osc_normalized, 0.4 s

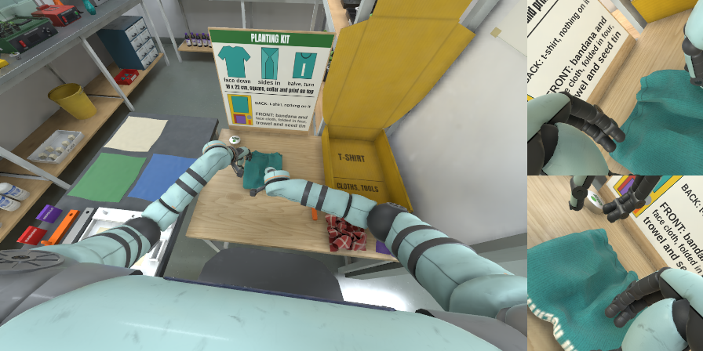R 453 32 848, 6 1 -100, 98 19 6, 34, tips 13 16 104, 17 63 105, 4 63 106. L 511 137 885, 10 -4 -99, -92 39 -11, 34, tips 13 -16 104, 17 -63 105, 3 -63 105. Base. Head 7 55. Camera 78 9 1480, 54 7 -84, 12 -99 0

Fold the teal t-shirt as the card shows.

[0.035, -0.086, 0.018, 0.007, 0.013, 0.089, 0.14, 0.000, 0.000, 0.000, 0.000, 0.000, 0.000, 0.000, 0.000, 0.000, -0.219, -0.038, -0.143, 0.016, 0.055, -0.032, 0.15, 0.000, 0.000, 0.000, 0.000, 0.000, 0.000, 0.000, 0.000, 0.000, 0.000, 0.000, 0.000, 0.000, 0.000]
